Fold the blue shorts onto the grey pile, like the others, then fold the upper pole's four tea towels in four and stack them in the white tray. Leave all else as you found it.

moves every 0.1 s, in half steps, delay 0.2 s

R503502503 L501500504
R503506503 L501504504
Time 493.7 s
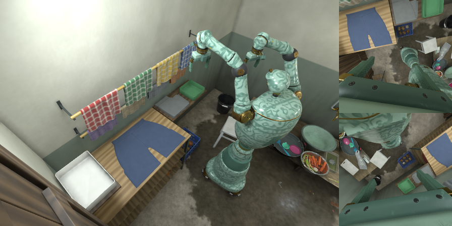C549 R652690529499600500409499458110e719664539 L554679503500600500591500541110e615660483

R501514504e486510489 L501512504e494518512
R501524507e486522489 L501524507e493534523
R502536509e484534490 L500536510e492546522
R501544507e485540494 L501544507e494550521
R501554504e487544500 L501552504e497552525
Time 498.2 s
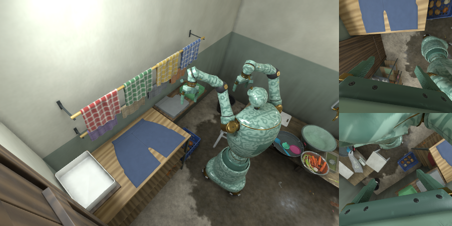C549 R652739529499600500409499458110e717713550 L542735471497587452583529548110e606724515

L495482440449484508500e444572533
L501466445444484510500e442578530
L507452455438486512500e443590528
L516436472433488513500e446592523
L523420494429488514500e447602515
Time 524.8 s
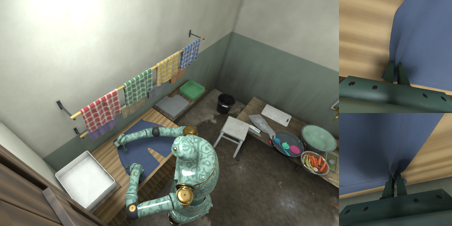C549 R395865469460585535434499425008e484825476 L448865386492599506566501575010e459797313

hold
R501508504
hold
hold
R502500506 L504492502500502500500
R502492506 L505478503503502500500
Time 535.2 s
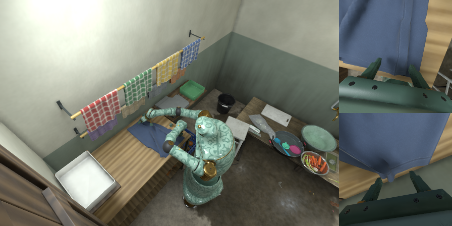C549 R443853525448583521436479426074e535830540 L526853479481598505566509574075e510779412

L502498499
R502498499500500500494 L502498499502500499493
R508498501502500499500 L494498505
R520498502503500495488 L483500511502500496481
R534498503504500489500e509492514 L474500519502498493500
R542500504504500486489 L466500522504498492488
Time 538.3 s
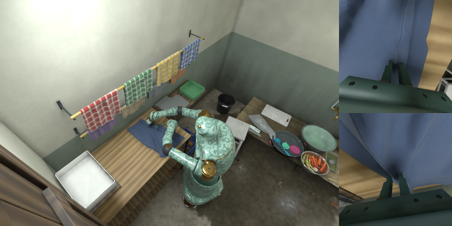C549 R460862526469591528434500425010e539831544 L513863488493599507566500575008e509793414

hold
R502500499500500500506
hold
hold
R500498500500500500495 L503500500500500500495
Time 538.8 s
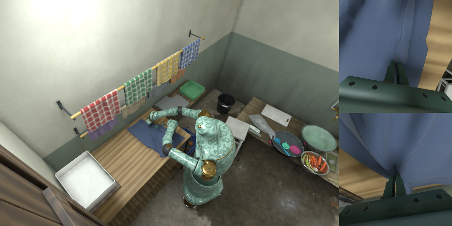C549 R460862526469591528434500425009e539831544 L513862488492599507566500575008e509793414

R500498500500500500495
hold
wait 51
R502498499495500507500 L503496503504500499500
R500496497489500512500 L506494508509498498500
R500492497481500515500 L513492513512498498500
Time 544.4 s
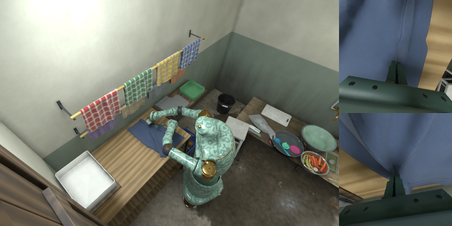C549 R460862526468591528434500425002e539831544 L513863488492599507566500575002e509793414

R499490496478500518500 L515492516513500500500
R499490496476500522500 L517490517514500499500
R499490496478500521500 L515490516516500497500
R499492496481500515500 L513492513513500500500
R499494496486500511500 L508494509508498501500
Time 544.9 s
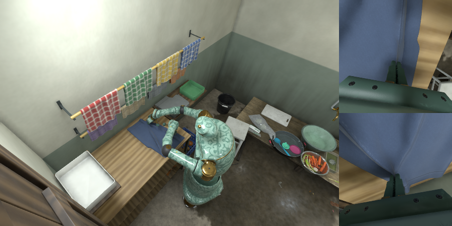C549 R460861525453588512436476427002e548834550 L516860492494598519565490575002e508794411

L504496505504498499500
L501498502502500499500
hold
hold
B500499500
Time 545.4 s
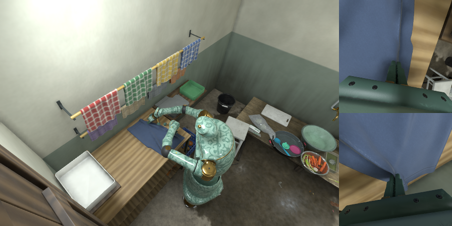C549 R459860525448585505438466430002e550834551 L518860493494597524565486575002e508794411

B496495500
B490487500
B486480500
B485478500
B488483500
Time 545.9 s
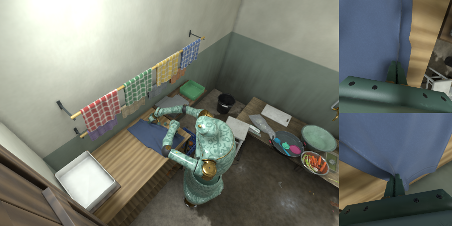C549 R463860529448585505438466430002e554834556 L522860498494597524565485575002e512795415

B494492500
hold
hold
hold
L503498500
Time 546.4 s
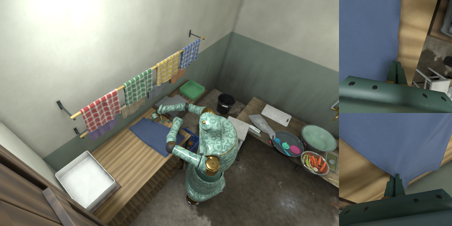C549 R467860533448585505438466430002e558834560 L525860502494597524565486575002e515794420

hold
hold
hold
hold
R505510503 L505510503
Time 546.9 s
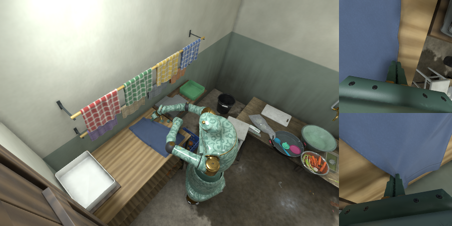C549 R467860533448585505438466430002e558834560 L525860502494597524565486575002e515794420

R508520506500500500526 L509520508501500502527
R509512508 L509514508
R508496506502498499540 L507498505498502501524
R508478501506494495516 L500478500498508501500
R509464498512490493513 L492462496500512503512
